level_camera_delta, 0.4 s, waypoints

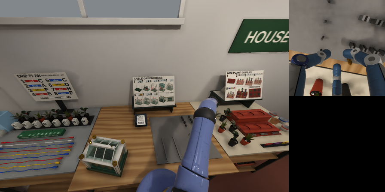R 499 699 556, 0 100 0, 19 1 98, 28, tips 0 -22 147, 19 11 146, -19 11 147. Base. Camera 805, 0 58 81, 100 0 0

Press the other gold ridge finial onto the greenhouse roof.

R501519501501500499499t500500499i500500500m500500500 B500500500
